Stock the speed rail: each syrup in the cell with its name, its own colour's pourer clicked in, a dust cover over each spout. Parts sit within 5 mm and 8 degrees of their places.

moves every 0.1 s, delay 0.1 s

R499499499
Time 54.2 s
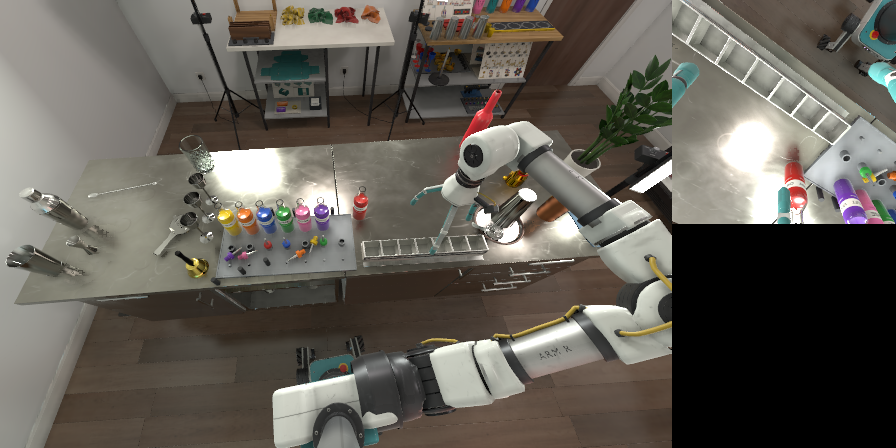C560 R576668343500600500402500483175t500404700i583548700m417548700e620597266

R499497499t500506500i495497500m505497500
R499496499t500512500i490494500m510494500
R499495498t500512500i490494500m510494500
Rt500511500i491495500m509495500
Rt500511500i490495500m510495500
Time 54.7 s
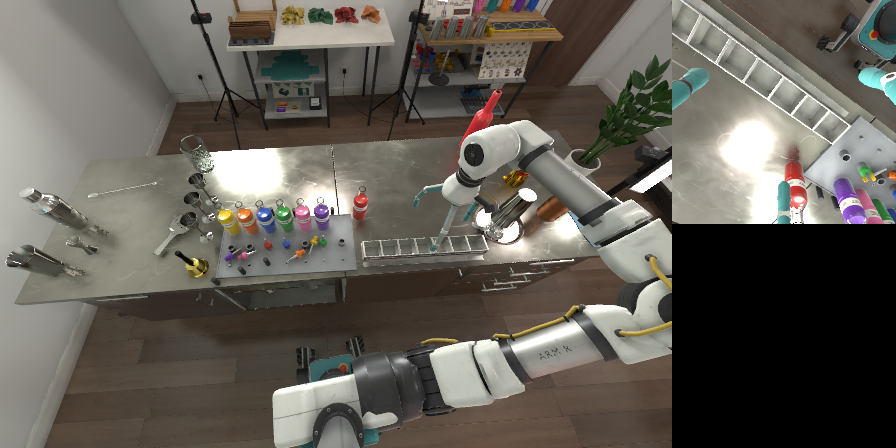C560 R576667343500600500402500483157t500415700i574542700m426542700e620597266

Rt500511500i490495500m510495500
Rt500511500i491495500m509495500
Rt500511500i491494500m509494500
Rt500511500i491494500m509494500
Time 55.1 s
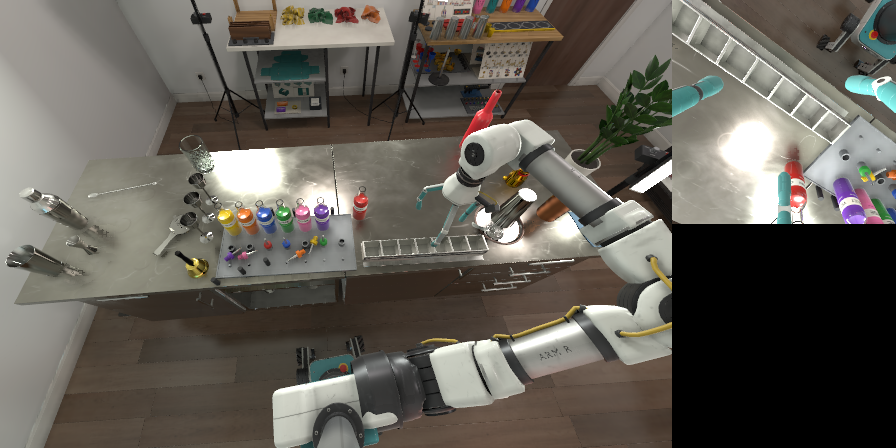C560 R576667343500600500402500483130t500429700i562536700m438536700e620597265

Rt500511500i490494500m510494500
R498498498t500511500i490495500m510494500
Rt500511500i490494500m510494500
R498497498t500511500i490494500m510494500
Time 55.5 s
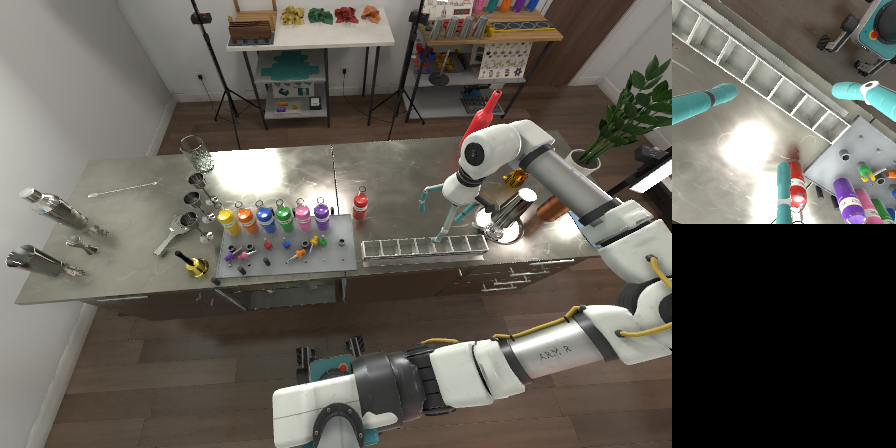C560 R576667343500600500402500483101t500444700i550529700m450529700e620597265

R498498498t500512500i490494500m510494500
Rt500501500i498499500m502499500
Rt500512498i485491498m515491498
Rt500503500i498499500m502499500
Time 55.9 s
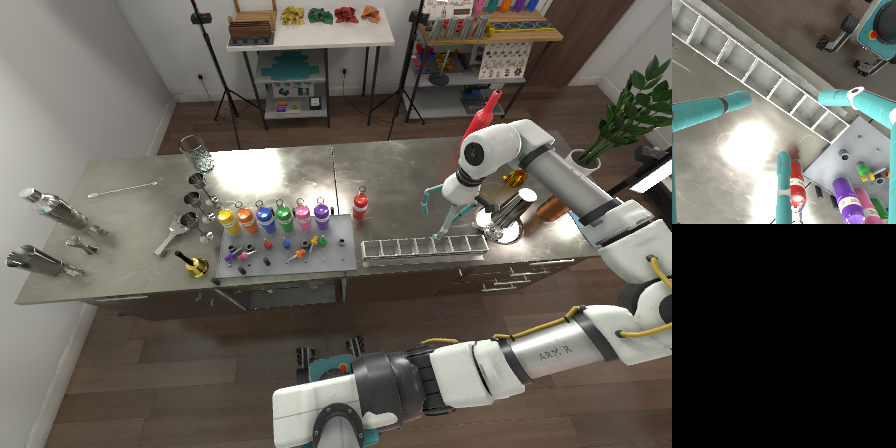C560 R575666343500600500402500483076t500457700i539522700m461522700e620597265

Rt500505499i494497499m506497499
R499498499t500497501i503502501m497502501
R499495498e501497498
R499490498e498488496
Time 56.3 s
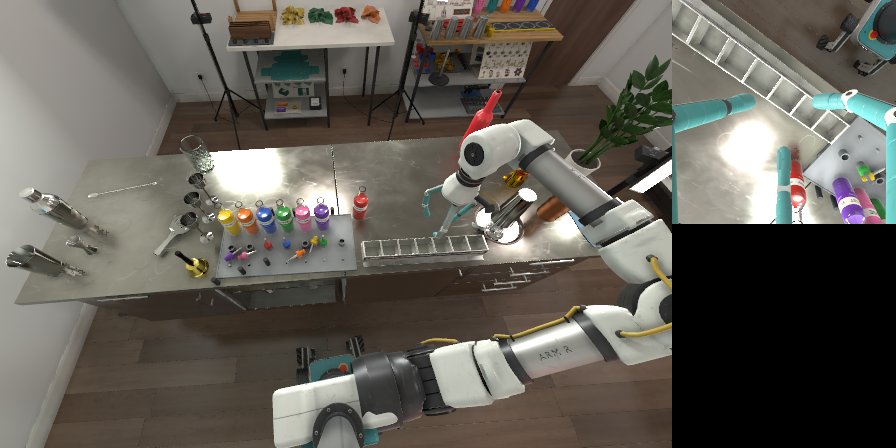C560 R575666343500600500402500483064t500461699i533519699m467519699e620597265

R499483498e496479494
R499477498e495472494
R499471498e494467494
R499467498e494465495
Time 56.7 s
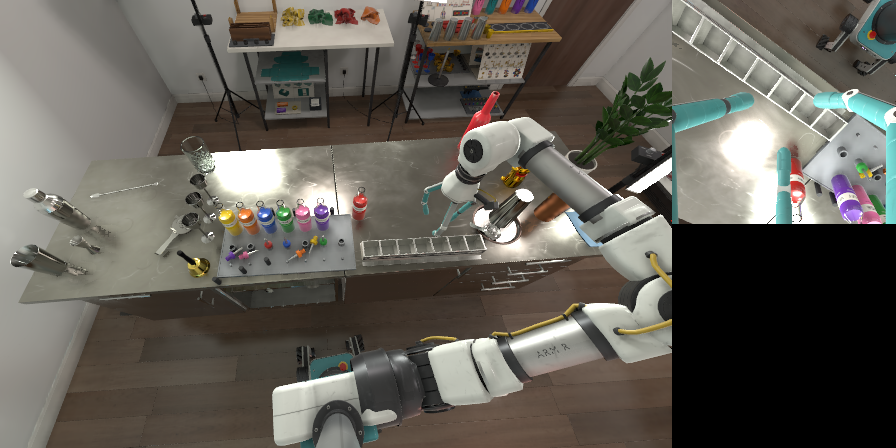C560 R575666345500600500402500483067t500460700i534520700m466520700e618594266

R499467499e495466496
R498469499e497468497
R499472499e498469497
R499472499e498470498
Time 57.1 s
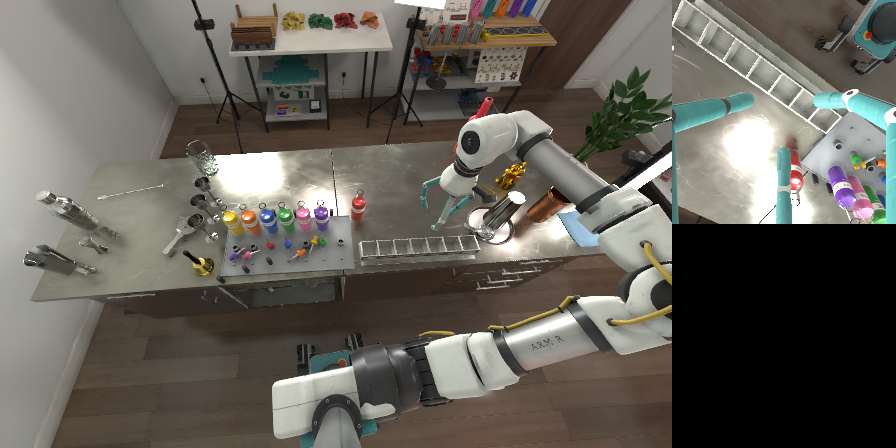C560 R574664349500600500402500483067t500460700i534520700m466520700e614590268

R499472499e498471498
R499473499e499472498
R499473499e499472498
R499472499e499472498
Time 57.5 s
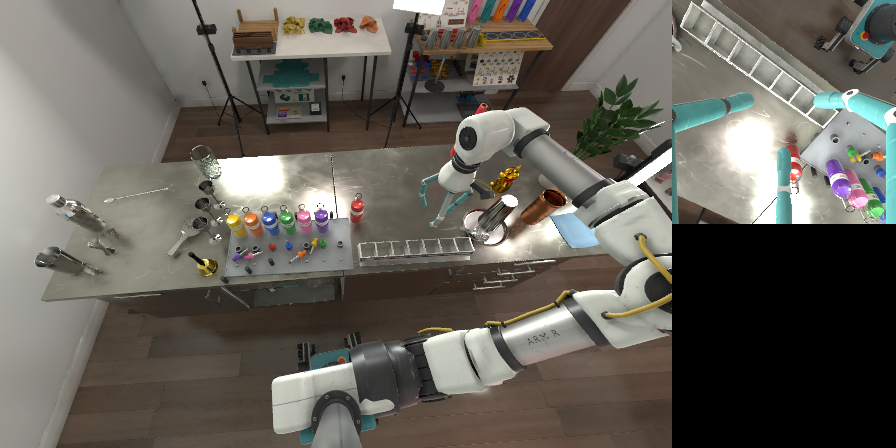C560 R574664351500600500402500483067t500460700i534520700m466520700e612589270

R499473499e499473499
R499473499e500474499
R498474499e500474499
R498473499e499473499
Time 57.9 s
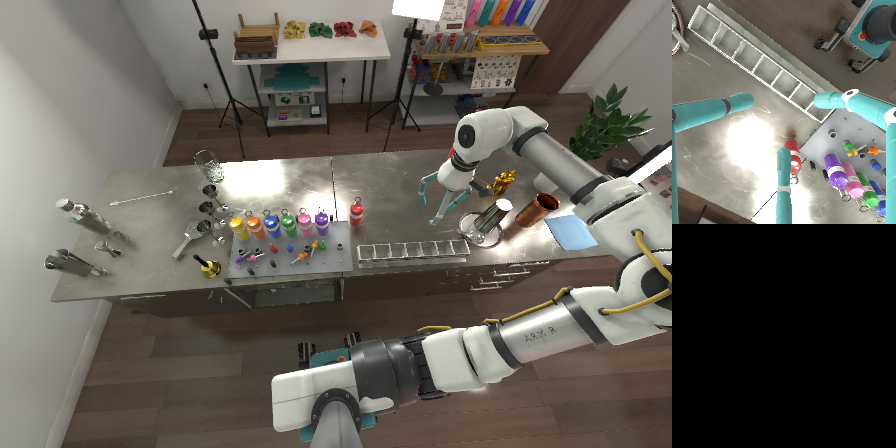C560 R574664352500600500402500483067t500460700i534520700m466520700e611587271

R498474498e499473499
R499474498e499473498
R499474498e499473498
R499474499e499473498
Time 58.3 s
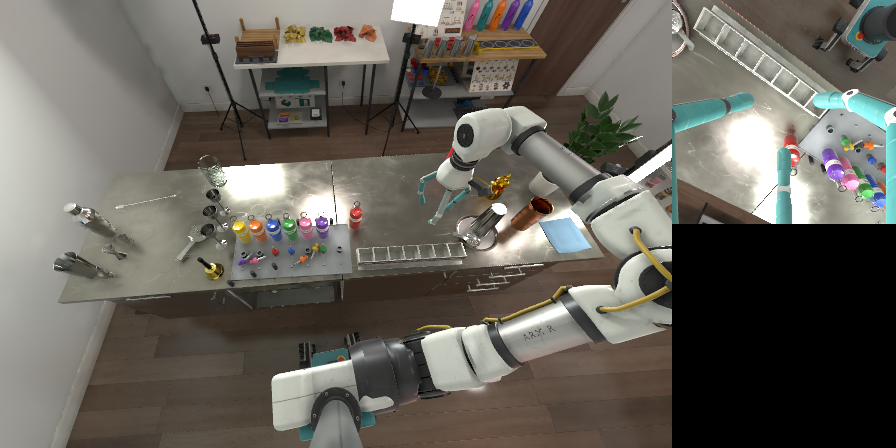C560 R574665353500600500402500483067t500460700i534520700m466520700e609586271

R499477499e499473499
R499483499e500477500
R499490498e500486499
hold
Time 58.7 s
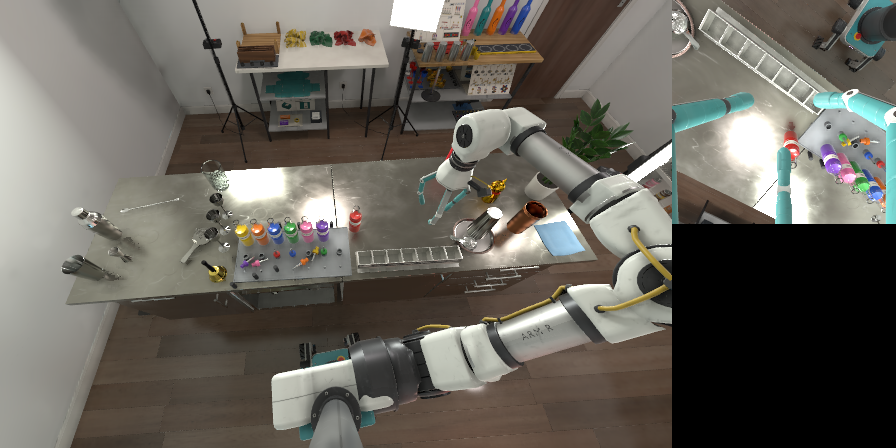C560 R574666353500600500402500483067t500460700i534520700m466520700e608585271

hold
hold
hold
B501503503
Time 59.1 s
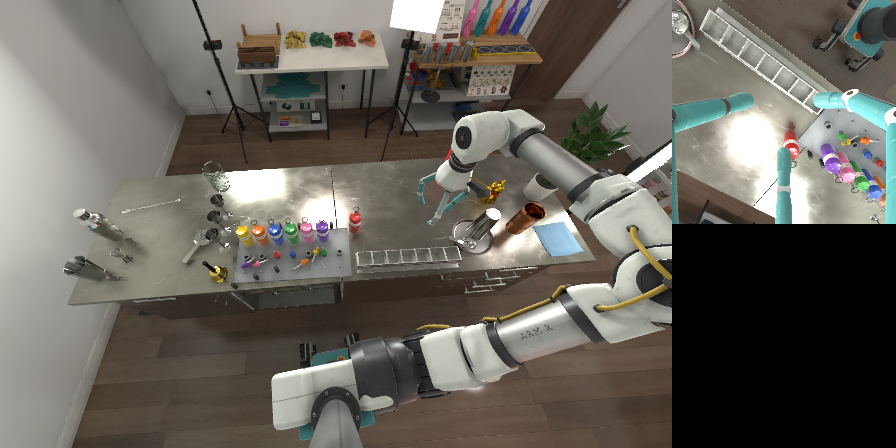C560 R574666353500600500402500483067t500460700i534520700m466520700e607584271

B504512513
B509526528
B514539542
B517550553
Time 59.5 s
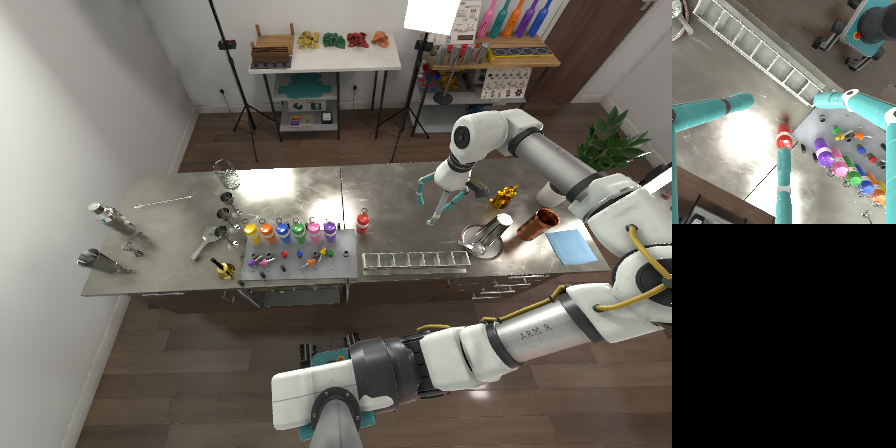C560 R570667353499600500402499483067t500460700i534520700m466520700e603584269

B518556560
B518557561
B518552558
B516544550
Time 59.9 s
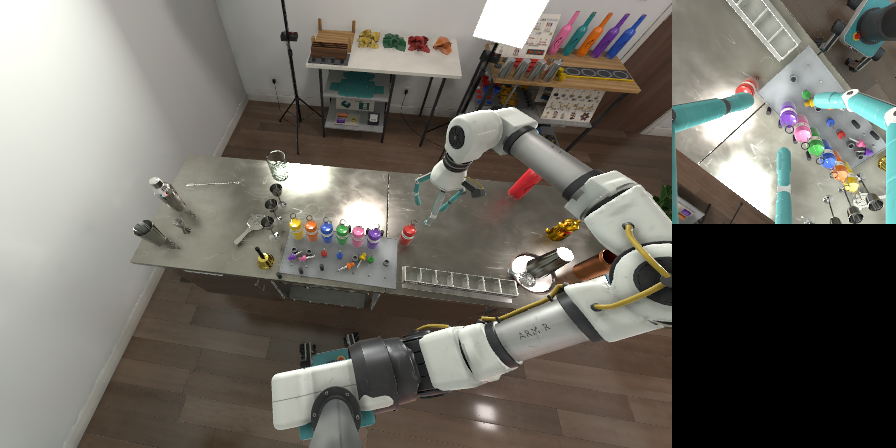C560 R570666352501600499402501482067t500460700i534520700m466520700e608582267

B512532538
B507519523
hold
hold
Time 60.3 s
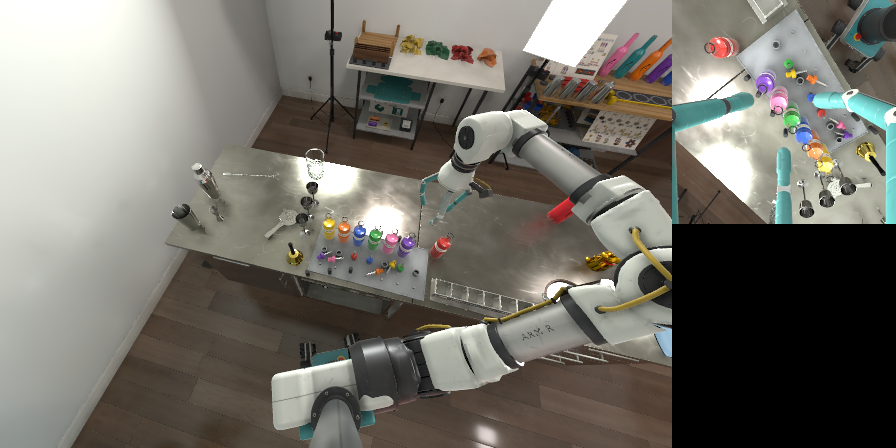C560 R577666353501600500402501483067t500460700i534520700m466520700e615585269

hold
hold
hold
hold
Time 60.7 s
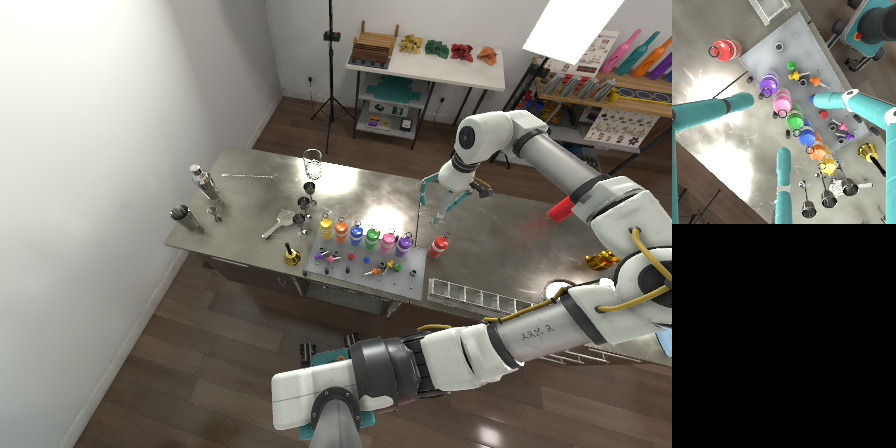C560 R575667353499600500402499483067t500460700i534520700m466520700e607585270

R491496497
hold
hold
hold
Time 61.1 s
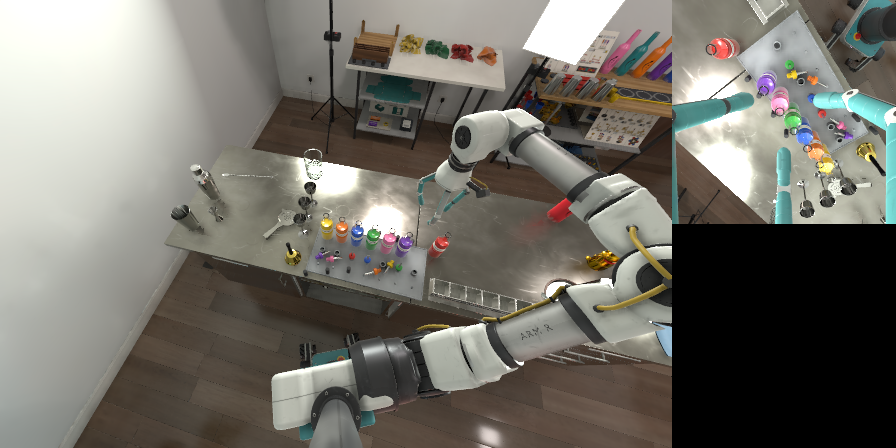C560 R573666353500600500402500483067t500460700i534520700m466520700e607584271

hold
hold
hold
hold
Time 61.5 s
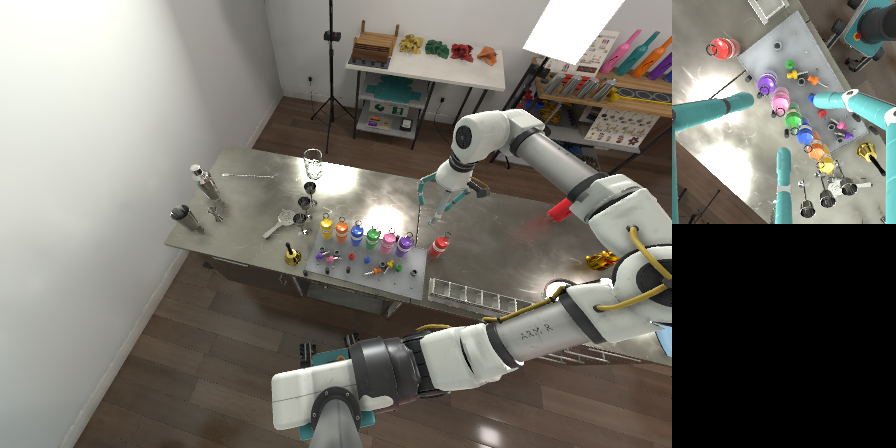C560 R574666353500600500402500483067t500460700i534520700m466520700e607584271

R500499498
R503498497501499501500
R507498497501498501500
R512498496502497502500e512509491
R517498495502496503500e514510488
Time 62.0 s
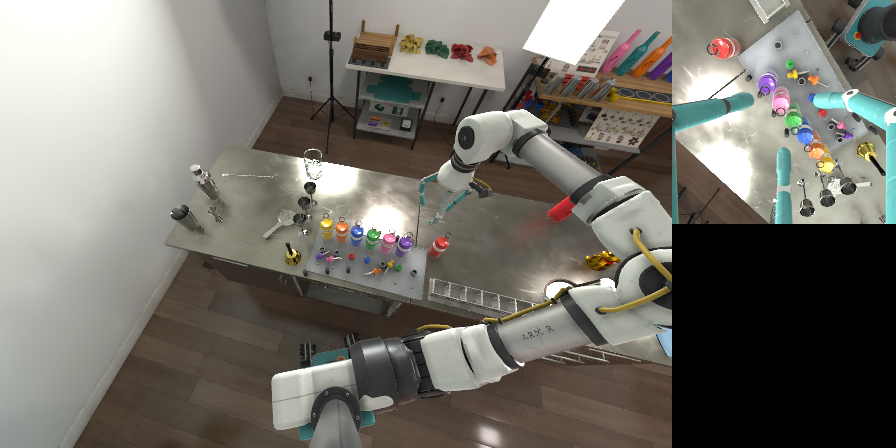C560 R575666353499600500402499482067t500460700i534520700m466520700e609585269

R520498494503495504500e518513484
R523499492503494504500e522517482
R526501491504493505500e524521480
R528504491504491505500e526525479
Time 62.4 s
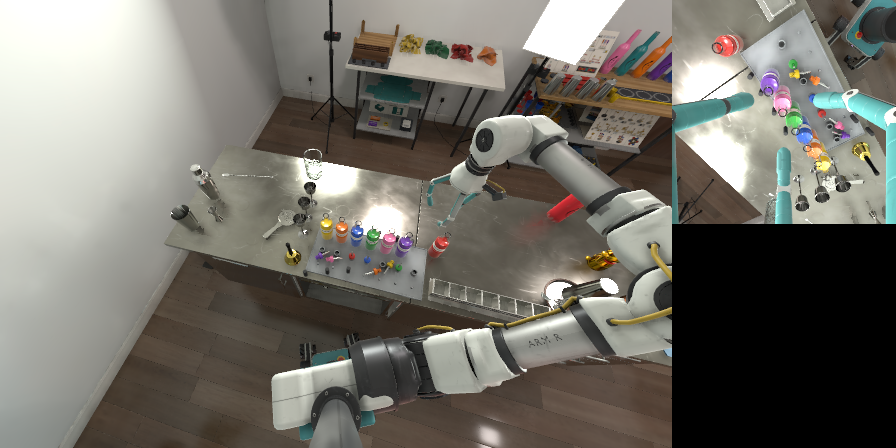C560 R581666352495600503403496476067t500460700i534520700m466520700e614588265

R528507491505489506500e527529478
R527510490506487506500e528534479
R526514491506486507500e529538479
R523517491506484507500e529542482
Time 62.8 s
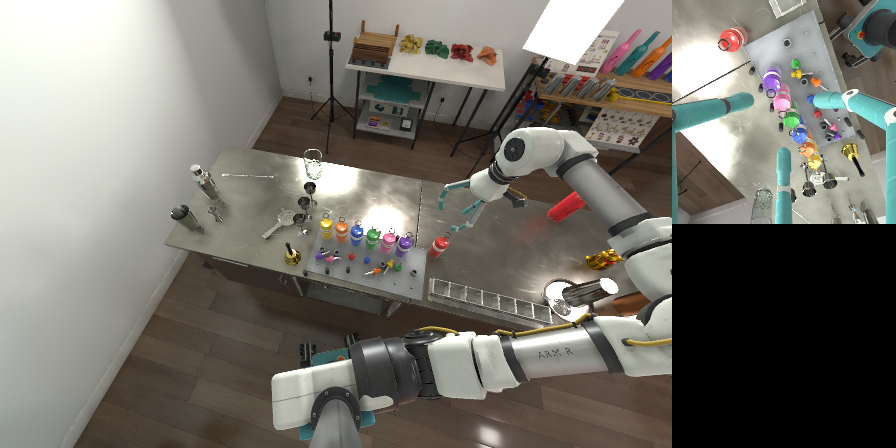C560 R590668350487599508407491465067t500460700i534520700m466520700e622597257

R519521493507482508500e528545485
R514525495508480508500e527549488
R508528497509478508500e525551492
R502529500509476507500e523553498
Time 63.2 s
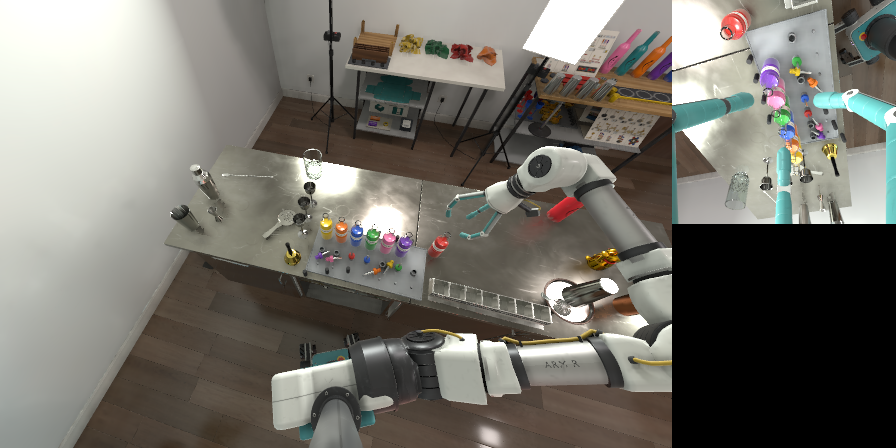C560 R597675348476596512417486446067t500460700i534520700m466520700e631611251

R495530503510474507500e520554504
R487531507511472507500e517553510
R480531510512470506500e514553516
R474529513513468505500e511551521
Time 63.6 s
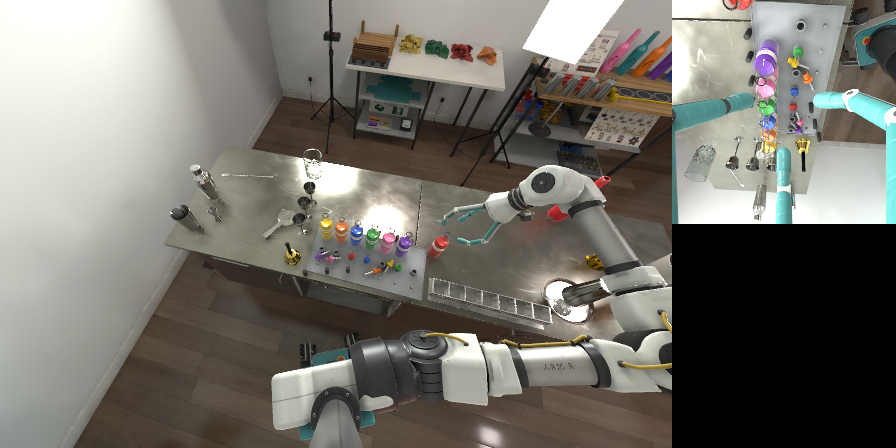C560 R595685349463592514438487423067t500460700i534520700m466520700e638629251

R468527515513467504500e507547527
R464527517512467502500e503541534
R462531517510470500500e500538540
R461535517507472497500e496533544
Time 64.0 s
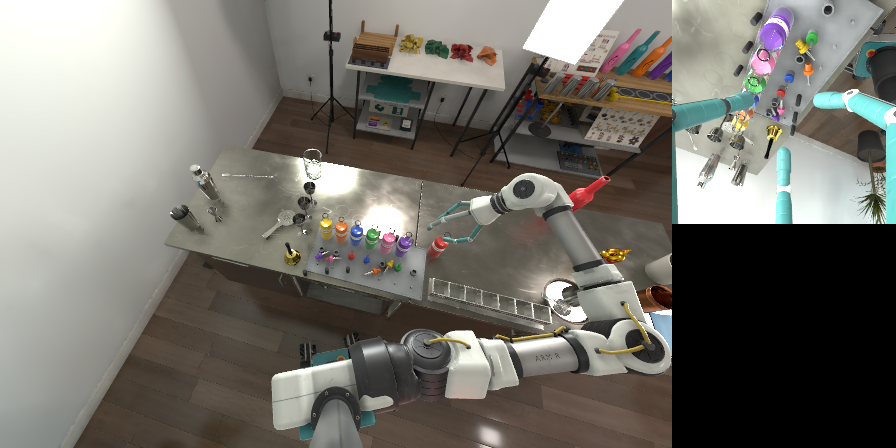C560 R585695354453588511472497404067t500460700i534520700m466520700e640645260

R460536517505473495500
R460533517505474493500
R461529517505474491500
R463523516505475489500
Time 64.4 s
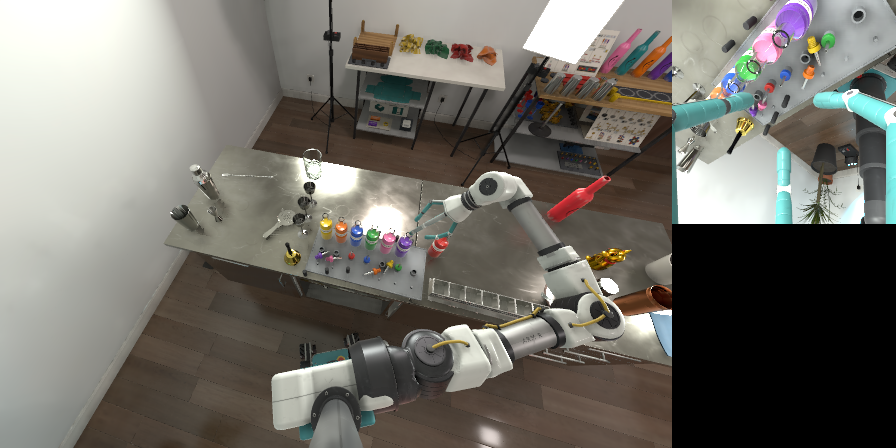C560 R573707359455589502505505400067t500460700i534520700m466520700e638655276

R466518515505475488500
R470514515506477488500e482500542
R475510515506478487500
R481506514506480487500
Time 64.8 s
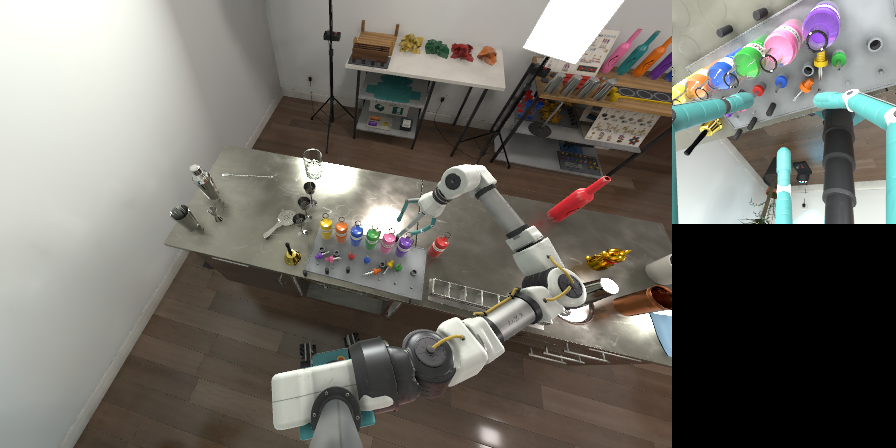C560 R562715364467594495534507406067t500460700i534520700m466520700e632661292

R484504513505481486500
R488502513505483487500
R491499512505485487500e486455519
R494497510505487489500e489448513
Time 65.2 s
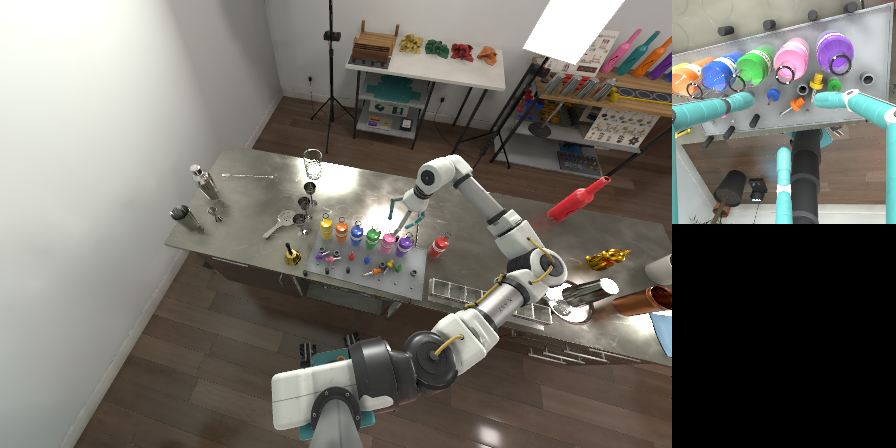C560 R558718369483598495556506417067t500460700i534520700m466520700e625660304

R497495509504489489500e489450512
R500495508504490490500e490464509
R501495507503492492500e492479507
R501497504502495494500e495489504
